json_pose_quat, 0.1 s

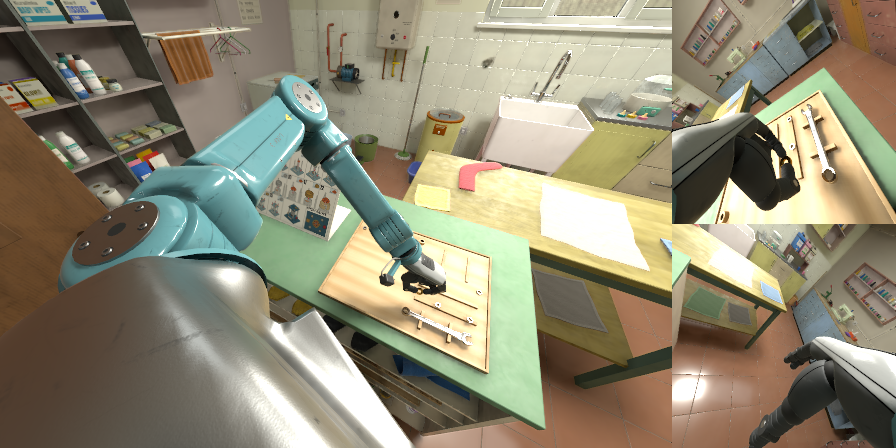R 371 -450 1142, 0 0 -100, 97 -24 0, 96, tips 15 -12 123, 21 106 124, 4 106 125. L 430 163 935, 0 0 -100, -70 72 0, 5, tips 18 -32 107, 18 -60 108, 6 -44 63. Base. Head 53 45. Camera 89 65 1459, 43 57 -70, 80 -60 0
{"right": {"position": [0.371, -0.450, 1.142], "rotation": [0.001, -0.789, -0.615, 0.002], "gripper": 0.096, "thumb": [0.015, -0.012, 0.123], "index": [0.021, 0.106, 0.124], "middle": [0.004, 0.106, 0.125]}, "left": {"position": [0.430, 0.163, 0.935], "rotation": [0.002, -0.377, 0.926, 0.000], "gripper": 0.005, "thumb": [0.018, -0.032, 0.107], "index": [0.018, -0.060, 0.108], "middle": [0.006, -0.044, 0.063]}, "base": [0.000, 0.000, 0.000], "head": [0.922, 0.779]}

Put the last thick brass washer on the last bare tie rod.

{"right": {"rotation": [0.000, -0.789, -0.615, 0.002]}, "left": {"position": [0.412, 0.200, 0.938], "rotation": [0.000, -0.452, 0.892, 0.004], "gripper": 0.000, "thumb": [0.018, -0.037, 0.104], "index": [0.019, -0.053, 0.105]}}
